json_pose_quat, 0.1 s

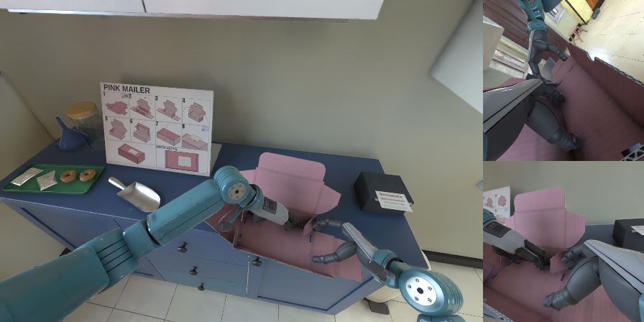R 416 -142 842, 6 74 -67, 100 -9 -1, 74, tips 15 2 124, 21 91 125, 4 91 125. L 460 -22 817, 22 -4 -97, 3 100 -3, 77, tips 9 -1 124, 20 -93 126, 4 -93 125. Base. Head 10 44. Camera 149 14 1362, 71 13 -69, 18 -98 0
{"right": {"position": [0.416, -0.142, 0.842], "rotation": [0.276, -0.675, -0.616, -0.299], "gripper": 0.074, "thumb": [0.015, 0.002, 0.124], "index": [0.021, 0.091, 0.125], "middle": [0.004, 0.091, 0.125]}, "left": {"position": [0.460, -0.022, 0.817], "rotation": [0.111, 0.014, 0.994, -0.016], "gripper": 0.077, "thumb": [0.009, -0.001, 0.124], "index": [0.020, -0.093, 0.126], "middle": [0.004, -0.093, 0.125]}, "base": [0.000, 0.000, 0.000], "head": [0.176, 0.767]}

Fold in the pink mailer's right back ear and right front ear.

{"right": {"position": [0.422, -0.128, 0.839], "rotation": [0.277, -0.673, -0.617, -0.298], "thumb": [0.015, 0.003, 0.124], "index": [0.022, 0.090, 0.126]}, "left": {"position": [0.459, -0.018, 0.804], "rotation": [0.104, 0.013, 0.994, -0.014], "thumb": [0.015, -0.002, 0.124], "index": [0.021, -0.092, 0.126], "middle": [0.004, -0.094, 0.125]}}
